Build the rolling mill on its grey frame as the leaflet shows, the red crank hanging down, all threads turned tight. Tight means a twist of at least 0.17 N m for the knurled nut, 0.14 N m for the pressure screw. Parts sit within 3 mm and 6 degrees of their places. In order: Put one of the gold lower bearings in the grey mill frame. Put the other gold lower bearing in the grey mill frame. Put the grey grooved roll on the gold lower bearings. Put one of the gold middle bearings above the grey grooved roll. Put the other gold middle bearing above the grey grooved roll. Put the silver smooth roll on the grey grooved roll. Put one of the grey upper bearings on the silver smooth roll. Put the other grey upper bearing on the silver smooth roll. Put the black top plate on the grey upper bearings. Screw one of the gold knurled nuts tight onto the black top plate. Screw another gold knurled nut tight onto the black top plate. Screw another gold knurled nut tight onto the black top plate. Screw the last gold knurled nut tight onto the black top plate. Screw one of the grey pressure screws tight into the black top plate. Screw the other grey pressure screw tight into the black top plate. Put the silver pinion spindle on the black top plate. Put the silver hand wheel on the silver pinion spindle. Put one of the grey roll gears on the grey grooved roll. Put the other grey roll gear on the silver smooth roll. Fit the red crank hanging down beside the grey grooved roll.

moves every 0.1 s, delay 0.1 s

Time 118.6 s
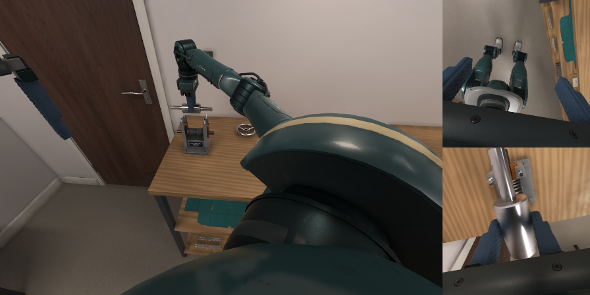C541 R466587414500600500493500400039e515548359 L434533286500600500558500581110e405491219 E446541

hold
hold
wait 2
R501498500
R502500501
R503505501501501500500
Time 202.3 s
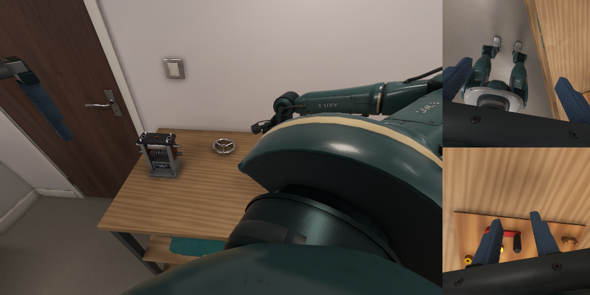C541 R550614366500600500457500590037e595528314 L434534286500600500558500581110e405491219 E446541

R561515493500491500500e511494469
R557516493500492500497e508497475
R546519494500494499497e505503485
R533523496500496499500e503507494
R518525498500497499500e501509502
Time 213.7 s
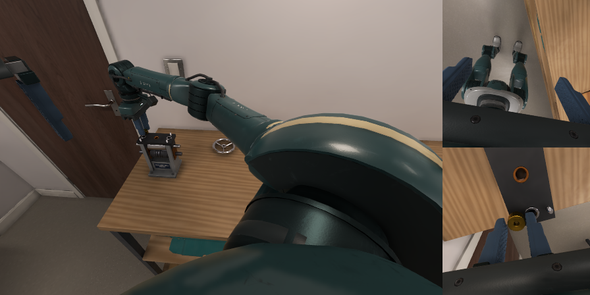C541 R421596387500600500485501401029e487545350 L434534286500600500558500581110e405491219 E446541

R500500500500491500500
R502501500501469500500
R502502501501450500500
R501501501500443500500
R500500500500442500500
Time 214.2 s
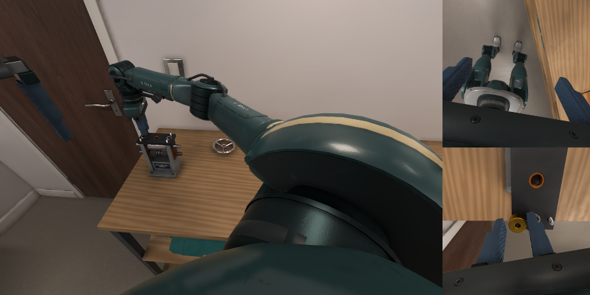C541 R422597388500600501536501407029e488545351 L434534286500600500558500581110e405491219 E446541

R500499499500442500500
R500500500500441499500
R500500500500442499500
R500500499500442500500
R500499500500441501500
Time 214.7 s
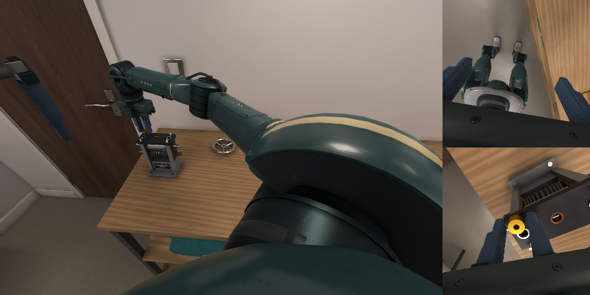C541 R422597387501600501599499490029e488545351 L434534286500600500558500581110e405491219 E446541

R500499500500441500500
R500500500500442500500
R499500500500442500500
R500500500500442500500
R500499500500441500500
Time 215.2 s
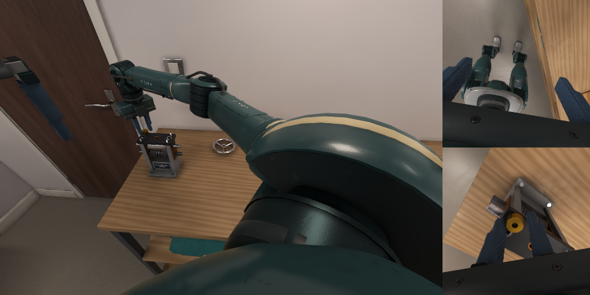C541 R422597387500600500554500584029e487544351 L434534286500600500558500581110e405491219 E446541

R500499500500442500500
R500500500500442500500
R500500500500442500500
R500499500500442500500
R500499500500442500500
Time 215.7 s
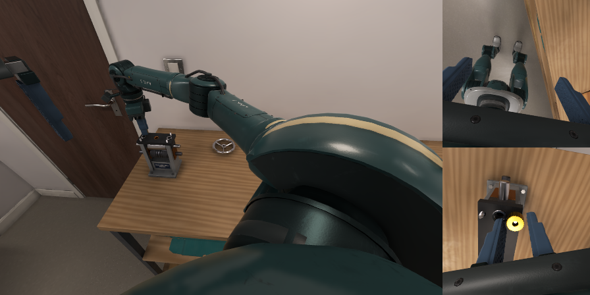C541 R422596387501600500450500587029e487543351 L434534286500600500558500581110e405491219 E446541

R500500500500441500500
R500500500500441500500
R500500500500442500500
R500500500500442500500
R500500500500441500500
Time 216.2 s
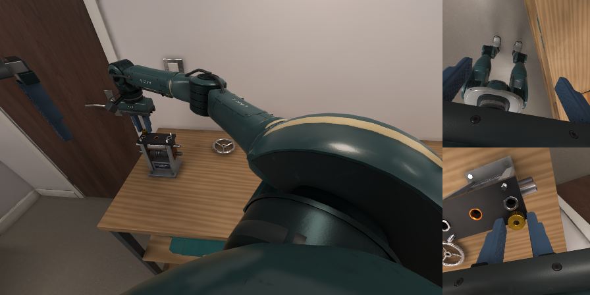C541 R422596387501600501400501496029e488543351 L434534286500600500558500581110e405491219 E446541

R500500500500441500500
R500500500500451499500
R500499500500474499500
R500499500500492500500
hold
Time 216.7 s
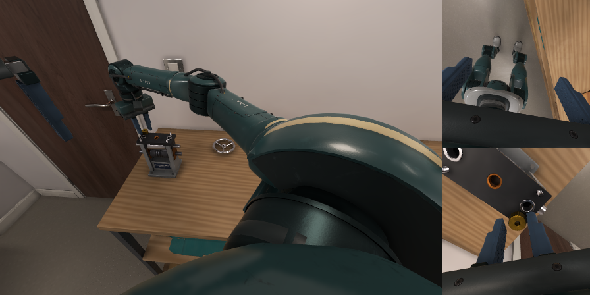C541 R422596387501600501433501426029e487542351 L434534286500600500558500581110e405491219 E446541

hold
R500501500500523500481
R500501500500545500500
R501500501500554500500
R501500501500555500500
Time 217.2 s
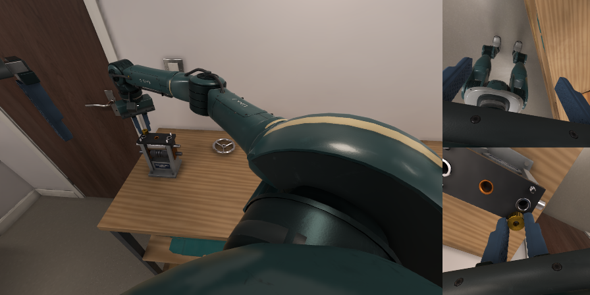C541 R422596387501600501408501460021e488543351 L434534286500600500558500581110e405491219 E446541

R501501501500555500500
R501501501500554500500
R501501501500554500500
R501501501501554500500
R501501501501554500500
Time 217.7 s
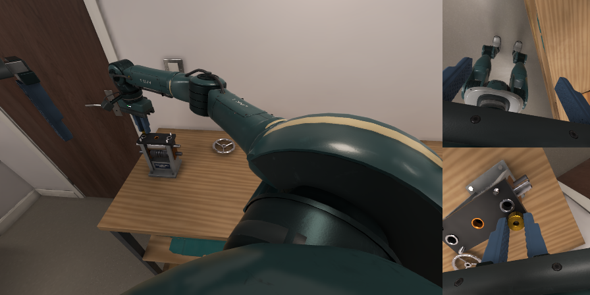C541 R422596387500600500418500558021e488543351 L434534286500600500558500581110e405491219 E446541

R501501501500554500500
R501501501500555500500
R501501502500554500500
R501501502500554500500
R501501502501555500500
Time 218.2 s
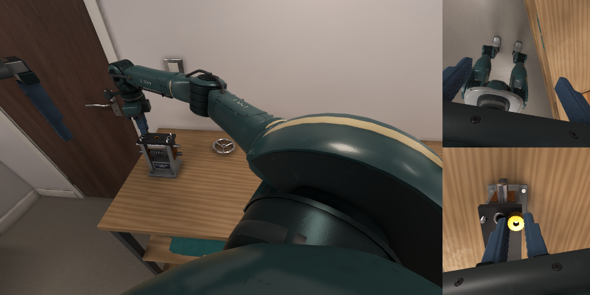C541 R422596387500600500506500600021e487543351 L434534286500600500558500581110e405491219 E446541

R501501502501555500500
R501501502500554500500
R501501502500554500500
R501501502501555500500
R501501502501555500500
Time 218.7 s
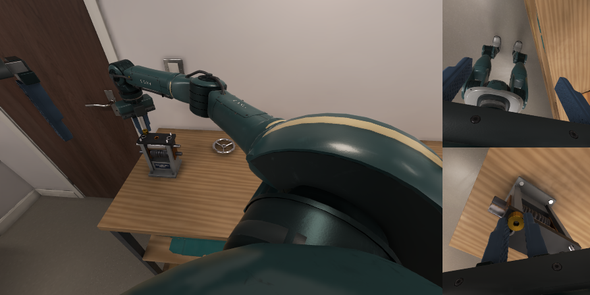C541 R422596387500600500588499547021e488544351 L434534286500600500558500581110e405491219 E446541

R501501502500554500500
R501501502500554500500
R501501502501554500500
R501501502501555500500
R501501502500555500500
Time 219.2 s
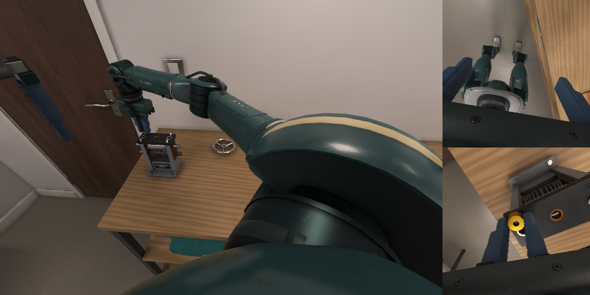C541 R422596387500600501586500450021e488544351 L434534286500600500558500581110e405491219 E446541

R501501502500554500500
R501501502501554500500
R501501502500555500500
R501501502500551500500
R501501502501532500500
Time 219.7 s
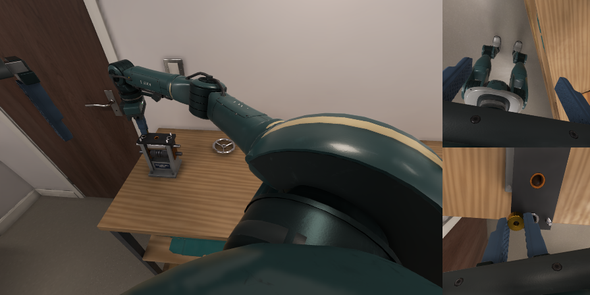C541 R422596387500600500503500400021e487545351 L434534286500600500558500581110e405491219 E446541

hold
hold
hold
R500500500500500500500
hold
hold
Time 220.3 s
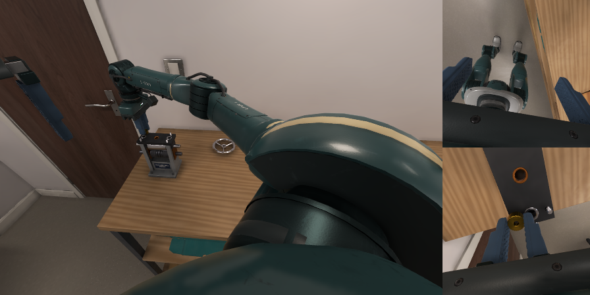C541 R422596387500600501484501401021e487545351 L434534286500600500558500581110e405491219 E446541

hold
R500500500500500500510
R500500500500500500508
hold
R500500500
R500500500500491500500
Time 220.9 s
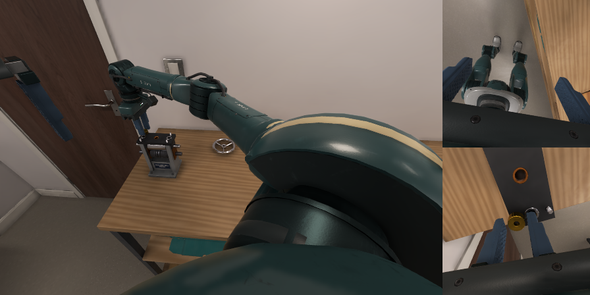C541 R422596387500600501484501401029e487545350 L434534286500600500558500581110e405491219 E446541

R501501501500470500500
R501501501501453500500
R501500501501447500500
R500500500500446499500
R500500500500446499500
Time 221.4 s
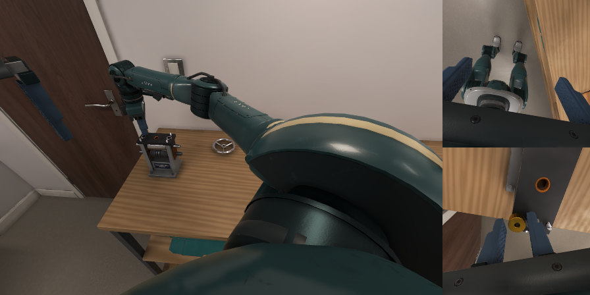C541 R422596387500600501551501414029e488545351 L434534286500600500558500581110e405491219 E446541

R500500500500446500500
R500500500500446500500
R500500500500445500500
R499500500500445500500
R500499501500446500500
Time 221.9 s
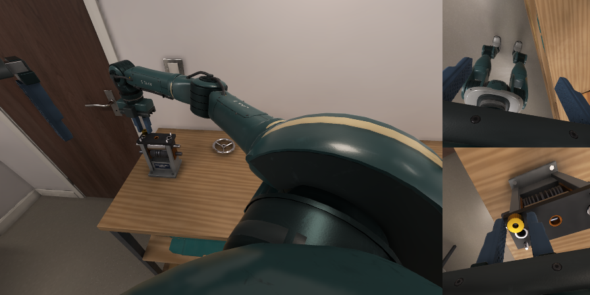C541 R422596387500600501600500499029e488544351 L434534286500600500558500581110e405491219 E446541

R500499500500446500500
R500500500500446500500
R500500500500445500500
R500500500500446499500
R500500500500446500500
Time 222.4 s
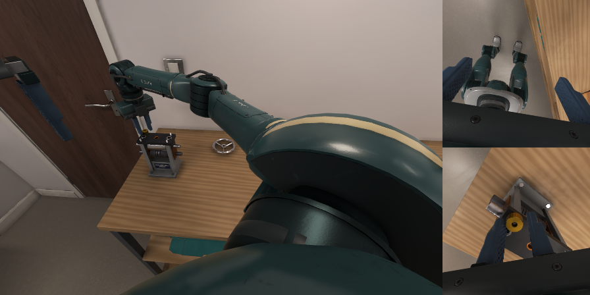C541 R422596387500600500553499585029e487543351 L434534286500600500558500581110e405491219 E446541

R499500500500445500500
R500500500500446500500
R500500500500446500500
R500500500500446500500
R500500500500446500500
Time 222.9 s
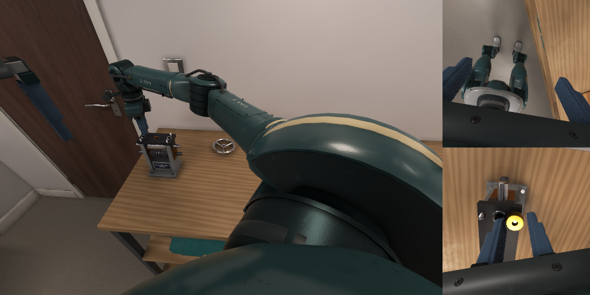C541 R422596387501600501456500590029e488543351 L434534286500600500558500581110e405491219 E446541

R500500500500446499500
R500500500500445499500
R500500500500445500500
R500500500500446500500
R501500500500446500500
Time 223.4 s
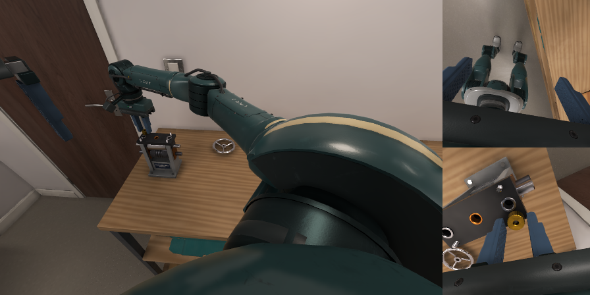C541 R422596387501600501400501509029e488543351 L434534286500600500558500581110e405491219 E446541

R500500500500445500500
R500500500500446499500
R500500500500455499500
R500500500500475500500
R500500500500492500500
